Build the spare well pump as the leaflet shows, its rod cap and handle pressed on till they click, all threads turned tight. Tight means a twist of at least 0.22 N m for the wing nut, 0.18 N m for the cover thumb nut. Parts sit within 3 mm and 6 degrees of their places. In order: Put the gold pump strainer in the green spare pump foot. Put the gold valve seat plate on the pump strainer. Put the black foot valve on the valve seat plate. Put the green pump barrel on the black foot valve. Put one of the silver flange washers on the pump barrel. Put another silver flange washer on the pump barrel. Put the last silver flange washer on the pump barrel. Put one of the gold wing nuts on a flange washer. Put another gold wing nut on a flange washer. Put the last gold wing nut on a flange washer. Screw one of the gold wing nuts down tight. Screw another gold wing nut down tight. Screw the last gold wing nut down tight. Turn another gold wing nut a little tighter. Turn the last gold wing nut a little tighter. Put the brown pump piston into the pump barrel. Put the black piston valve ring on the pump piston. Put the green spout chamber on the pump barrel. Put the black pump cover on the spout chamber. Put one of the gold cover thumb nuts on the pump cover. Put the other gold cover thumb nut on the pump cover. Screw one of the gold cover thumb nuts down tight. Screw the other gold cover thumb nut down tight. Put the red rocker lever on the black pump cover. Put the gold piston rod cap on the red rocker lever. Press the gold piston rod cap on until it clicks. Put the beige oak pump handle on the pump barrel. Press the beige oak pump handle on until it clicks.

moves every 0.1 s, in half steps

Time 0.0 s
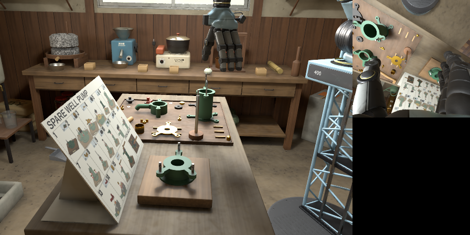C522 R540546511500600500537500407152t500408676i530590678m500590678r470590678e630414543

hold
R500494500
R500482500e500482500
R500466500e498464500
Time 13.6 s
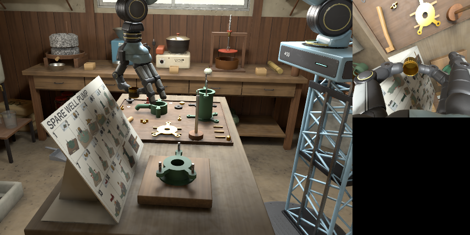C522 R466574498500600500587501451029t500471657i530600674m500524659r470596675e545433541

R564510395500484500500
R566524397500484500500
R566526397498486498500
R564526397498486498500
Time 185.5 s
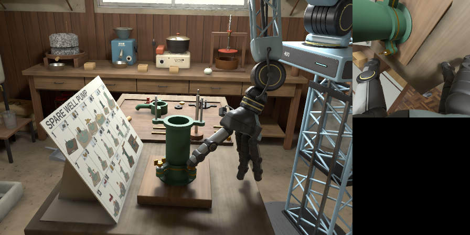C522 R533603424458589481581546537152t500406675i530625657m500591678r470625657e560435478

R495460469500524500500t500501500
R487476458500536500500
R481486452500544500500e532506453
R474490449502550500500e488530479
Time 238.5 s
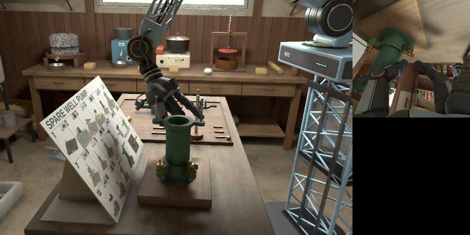C522 R505592457544580460548516586014t500480676i530624657m500517678r470624657e535448525

R500500500
hold
hold
R497514490498490500500e495514473
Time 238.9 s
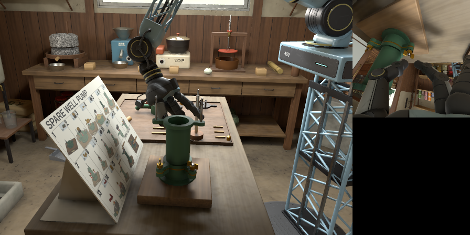C522 R505592458544580460548516586014t500480676i530624657m500517678r470624657e535447525

R496526479496484500500e489528452
R496532479498488500500e491526459
R499526492500498500500e497514470
R502518496504520498500e510494467
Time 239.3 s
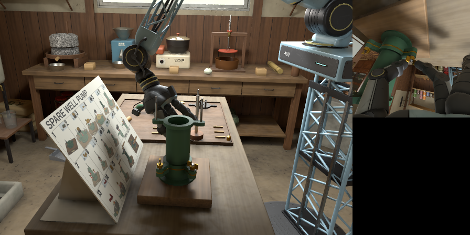C522 R505598455547580462543517589016t500479676i530624657m500519678r470624657e534452516

R504510498512540497500t500503499i500499501m500497499e523472458
R506504501518546504500t500507498i500496504m500491497r500495504e541452442
R506500501523548509500t500508498i500493506m500490497r500493506
R506498499527550509500t500508497i500492506m500490497r500492506
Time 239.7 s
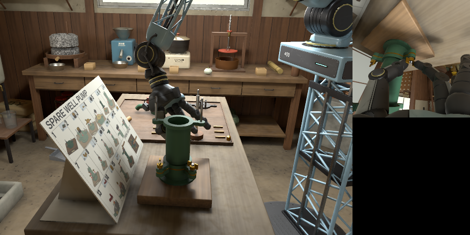C522 R505598454531586460570508571013t500481676i530619661m500518677r470619661e541444506

R504498498527552507500t500509497i500492506m500489497r500492506
R504498498524552505500i500492506m500488496r500492506
R504500498518554502500i500492505m500489496r500492505
R504500500510556499500t500507498i500492505m500490497r500492505
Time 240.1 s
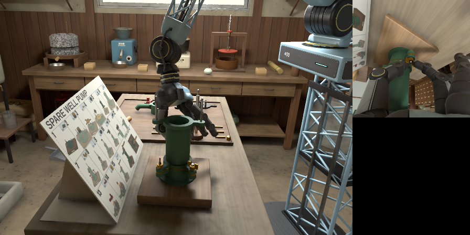C522 R506598454515592465592500539012t500482676i530609669m500517677r470609668e550435497

R504500502504552500500t500506498i500492505m500492497r500492505
R502500502502534500500t500506498i500492505m500493498r500492504
Rt500505498i500492505m500494498r500492504
Rt500505498i500495503m500495499r500494503
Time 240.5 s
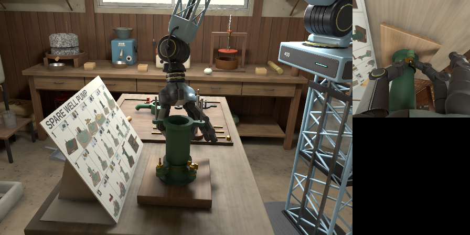C522 R506598454508593464598500521013t500481676i530600674m500517677r470600673e552433496

Rt500504498i500499500m500496499r500499501
Ri500502498r500502499
Ri500504497m500496499r500504498
Rt500507497i500506497m500492497r500506497
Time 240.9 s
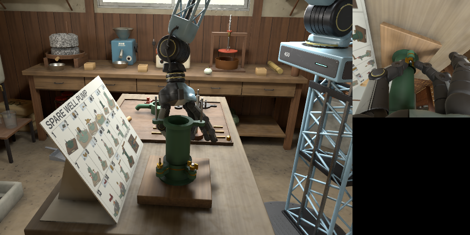C522 R506598454508593464598500521014t500480676i530601673m500517677r470601673e552433496

Rt500515494i500506497m500480492r500506497
R500500500500504500500t500519492i500503499m500475489r500503499
R500500500500522500500t500519492i500499500
R502500500500544500500t500519492i500498501m500475488r500498501
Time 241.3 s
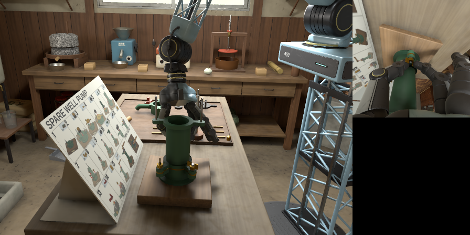C522 R506598454506593463599500515010t500482675i530605671m500515677r470606671e553432496

R502498500498552502500t500519492i500498501m500474488r500497501
R504498500498552502500t500519491i500498501m500472486r500497502
R504500500496540502500t500520491i500497502m500471486r500497502
R502500500494526501500t500521490i500496502m500470485r500496502e490496537
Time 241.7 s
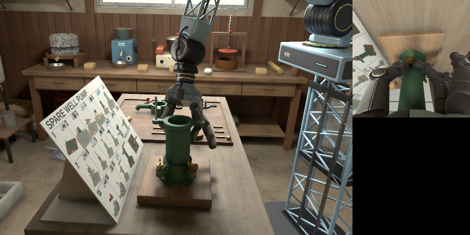C522 R506598454491592462598500479009t500483675i530602673m500515677r470602673e553429502

R502498502492520501500i500495502e488500535
R502500500492520503500i500495502r500496502
R504500500492520503500i500496502r500496502e488502537
R504500502492520501500
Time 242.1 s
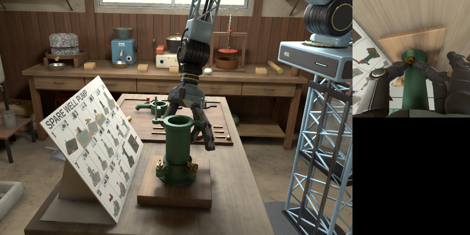C522 R506598454485589458594500466009t500483675i530596675m500515677r470597675e550430510

R506500501492524503500e519494454
R506500501491526505500
R504500502489526505500i500499501m500472486r500499500
R504500502489526505500
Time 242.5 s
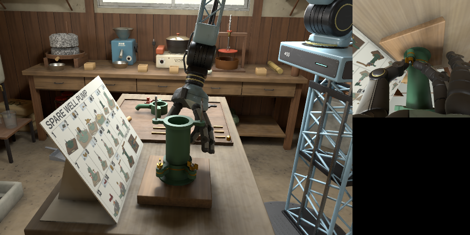C522 R506598454475586455587500452010t500482675i530595676m500515677r470595676e554429501

R504500502494522503500
hold
hold
hold
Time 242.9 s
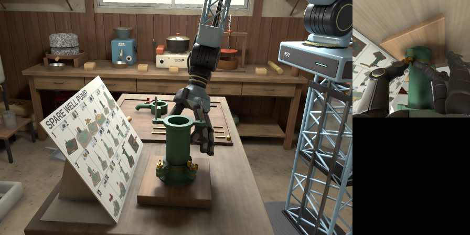C522 R506598454472585455585500447009t500482675i530595677m500515676r470595676e555429496

R502498502500500500500
R502498502502494498500
R500498502504492496500
R500498502506490497500
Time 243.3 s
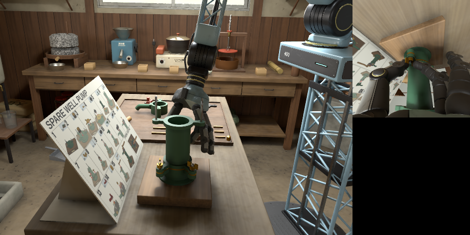C522 R506598454476587456588500452008t500483675i530595677m500514676r470595676e554429499

R500498500506490499500
R500498500504490498500
R500498500504490496500t500519491m500474487
R500498500504488496500m500475488
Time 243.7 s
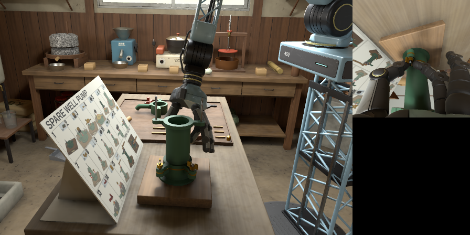C522 R506598454481589458592500460006t500484675i530595677m500513676r470595676e552429506

R498498500504488496500t500518492e485504539
R498498500504488496500m500477489
R498492502504490498500t500516493m500478490
R500480504t500514493m500479490e520482484
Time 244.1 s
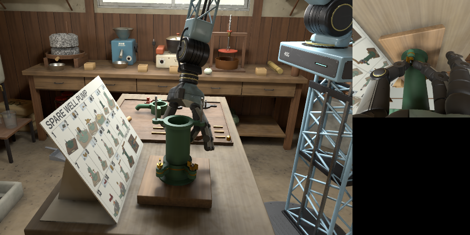C522 R506598454487590459595500469005t500485674i530595677m500513677r470595676e550430512

R501468508t500513494m500481491e530472481
R503460512t500511495m500483492e531468492
R499462522t500507498m500485493e528468499
R499464522t500492504i500524486m500506503r500524486e530470499
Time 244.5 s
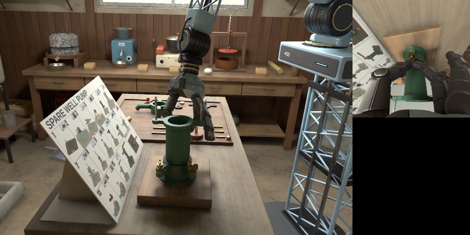C522 R506590457486590459595500468000t500490672i530596676m500509675r470596675e556424510

R502468518e528474499
R503480510i500519487r500520487e516484498
Ri500510492r500512491e504496498
Ri500508493
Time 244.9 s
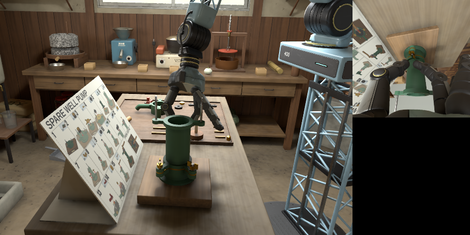C522 R506587459486590459595500468007t500483676i530621660m500514678r470623658e559420510

hold
Rt500498501i500502498m500503501r500500499
Rt500483506i500494505m500517505r500494504
Rt500458508i500481513m500543507r500488509
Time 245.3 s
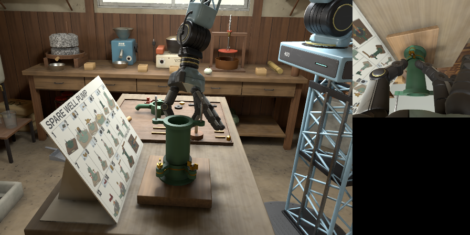C522 R506587459486590459595500468017t500479678i530623658m500519680r470619662e559420509

Rt500438502i500473517m500554503r500481512
Rt500442495i500474515m500550498r500479511
Rt500463493m500537493r500486506
Rt500479494m500521494
